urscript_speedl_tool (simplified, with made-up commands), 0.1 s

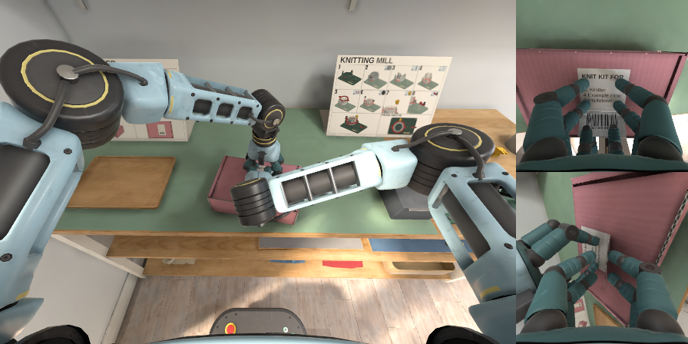R 6 453 325, 6 72 69, -7 69 -72, 14, tips 18 -15 131, 19 15 131, -19 16 131, -19 -15 131. L 17 467 381, 1 100 5, 98 0 -18, 34, tips 19 25 131, 19 -25 131, -19 -25 131, -19 25 131. Base. Head 0 51. Camera 1367, 0 78 63, 100 0 0

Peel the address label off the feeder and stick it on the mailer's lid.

right: speedl(in_tool([0.000, 0.000, 0.000, 0.00, 0.00, 0.00]), a=5)
right: rq_move(222)
right: set_thumb([0.000, 0.000, 0.000])
right: set_index([0.000, 0.000, 0.000])
right: set_middle([0.000, 0.000, 0.000])
right: set_ring([0.000, 0.000, 0.000])
left: speedl(in_tool([-0.009, 0.001, 0.026, 0.00, 0.00, 0.00]), a=5)
left: rq_move(177)
left: set_thumb([0.000, 0.000, 0.000])
left: set_index([0.000, 0.000, 0.000])
left: set_middle([0.000, 0.000, 0.000])
left: set_ring([0.000, 0.000, 0.000])
set_base([0.000, 0.000, 0.00])
set_head([0.00, 0.00])
